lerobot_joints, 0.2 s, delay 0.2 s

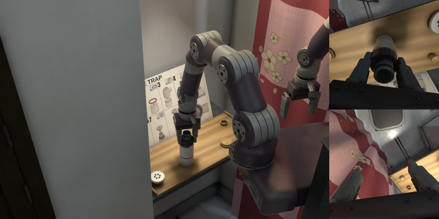R joints -29 1 22 132 0 25 29, 270 -72 332, 0 0 -100, 0 100 0, 94. L joints 14 42 39 80 0 18 -16, 437 281 135, 0 0 -100, 6 100 0, 51. Torso joints 871. Base. Camera -700 585 1182, 78 -15 -61, -21 -98 -2
{"right_j1.pos": -28.9, "right_j2.pos": 0.5, "right_j3.pos": 22.2, "right_j4.pos": 132.2, "right_j5.pos": -0.1, "right_j6.pos": 25.1, "right_j7.pos": 29.1, "right_grip.pos": 100, "left_j1.pos": 13.5, "left_j2.pos": 41.8, "left_j3.pos": 39.2, "left_j4.pos": 80.3, "left_j5.pos": -0.5, "left_j6.pos": 18.5, "left_j7.pos": -16.2, "left_grip.pos": 54, "t1.pos": 871.4, "forward.pos": 0.0, "left.pos": 0.0, "turn_left.pos": 0.0}

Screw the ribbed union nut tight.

{"right_j1.pos": -28.9, "right_j2.pos": 0.6, "right_j3.pos": 22.1, "right_j4.pos": 132.1, "right_j5.pos": -0.1, "right_j6.pos": 25.2, "right_j7.pos": 29.0, "right_grip.pos": 100, "left_j1.pos": 13.7, "left_j2.pos": 42.3, "left_j3.pos": 39.5, "left_j4.pos": 80.2, "left_j5.pos": 0.1, "left_j6.pos": 17.4, "left_j7.pos": -72.4, "left_grip.pos": 40, "t1.pos": 871.0, "forward.pos": 0.0, "left.pos": 0.0, "turn_left.pos": 0.0}
